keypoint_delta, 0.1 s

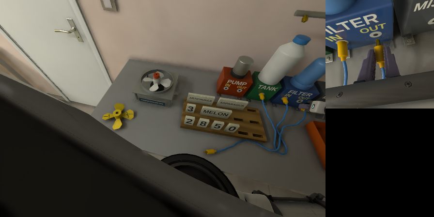R 686 497 363, 17 74 65, 97 0 -26, 16. Base. Camera 557, 0 81 58, 100 0 0

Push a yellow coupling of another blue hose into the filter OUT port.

R502500509514500496483500504 B500500500
